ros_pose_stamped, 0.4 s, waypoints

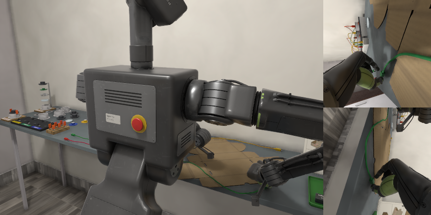R 362 -328 821, 66 -33 -68, 47 88 2, 9, tips 15 30 124, 15 64 125, 6 44 74, -10 41 66, -21 39 60. L 369 98 822, -36 64 -68, -86 -51 -2, 9, tips 15 -30 124, 15 -64 125, 6 -44 74, -10 -40 66, -21 -39 60. Base. Camera -531 -381 1339, 84 48 -26, 49 -87 0
right_pose: {position: {x: 0.3620, y: -0.3275, z: 0.8207}, orientation: {x: 0.225, y: 0.888, z: -0.087, w: 0.392}}
right_gripper: {position: 0.0087}
right_thumb: {thumb_x: 0.0150, thumb_y: 0.0301, thumb_z: 0.1244}
right_index: {index_x: 0.0155, index_y: 0.0640, index_z: 0.1251}
right_middle: {middle_x: 0.0063, middle_y: 0.0437, middle_z: 0.0742}
right_ring: {ring_x: -0.0098, ring_y: 0.0408, ring_z: 0.0656}
right_little: {little_x: -0.0215, little_y: 0.0389, little_z: 0.0597}
left_pose: {position: {x: 0.3691, y: 0.0980, z: 0.8217}, orientation: {x: -0.798, y: 0.452, z: 0.341, w: 0.206}}
left_gripper: {position: 0.0094}
left_thumb: {thumb_x: 0.0151, thumb_y: -0.0295, thumb_z: 0.1240}
left_index: {index_x: 0.0155, index_y: -0.0643, index_z: 0.1254}
left_middle: {middle_x: 0.0064, middle_y: -0.0435, middle_z: 0.0741}
left_ring: {ring_x: -0.0099, ring_y: -0.0404, ring_z: 0.0660}
left_little: {little_x: -0.0214, little_y: -0.0394, little_z: 0.0597}
base: {forward: 0.0000, left: 0.0000, turn_left: 0.000}

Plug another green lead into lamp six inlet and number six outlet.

right_pose: {position: {x: 0.3620, y: -0.3275, z: 0.8107}, orientation: {x: 0.226, y: 0.891, z: -0.086, w: 0.384}}
right_gripper: {position: 0.0091}
right_thumb: {thumb_x: 0.0148, thumb_y: 0.0292, thumb_z: 0.1243}
right_index: {index_x: 0.0150, index_y: 0.0644, index_z: 0.1250}
right_middle: {middle_x: 0.0063, middle_y: 0.0438, middle_z: 0.0743}
right_ring: {ring_x: -0.0098, ring_y: 0.0408, ring_z: 0.0657}
right_little: {little_x: -0.0213, little_y: 0.0389, little_z: 0.0598}
left_pose: {position: {x: 0.3691, y: 0.0980, z: 0.8137}, orientation: {x: -0.798, y: 0.452, z: 0.341, w: 0.206}}
left_gripper: {position: 0.0093}
left_thumb: {thumb_x: 0.0153, thumb_y: -0.0296, thumb_z: 0.1240}
left_index: {index_x: 0.0154, index_y: -0.0641, index_z: 0.1253}
left_middle: {middle_x: 0.0063, middle_y: -0.0435, middle_z: 0.0743}
left_little: {little_x: -0.0212, little_y: -0.0394, little_z: 0.0598}
base: {forward: -0.0001, left: -0.0004, turn_left: 0.001}
